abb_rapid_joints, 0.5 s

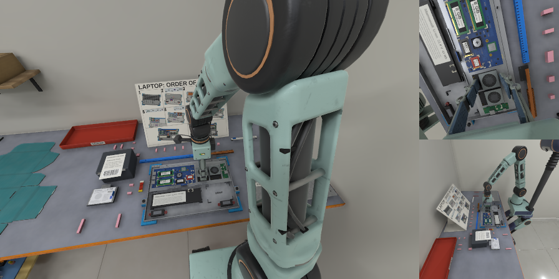R joints -17 15 -2 125 0 41 -75, 392 99 833, -1 -1 -100, 100 0 -1, 58. Torso joints 243. Base. Camera 1 123 1384, 71 -10 -69, -14 -99 0
MoveAbsJ [-16.9,14.7,-1.6,124.9,0.3,40.8,-75.1], vmax, fine, tool0;
g_MoveTo 58.4;
Set_torso [243.2];
Set_base [0.0,0.0,0.0];

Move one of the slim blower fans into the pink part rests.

MoveAbsJ [-16.9,14.6,-1.6,125.0,0.3,40.7,-75.1], vmax, fine, tool0;
g_MoveTo 36.4;
Set_base [-0.2,0.0,0.0];
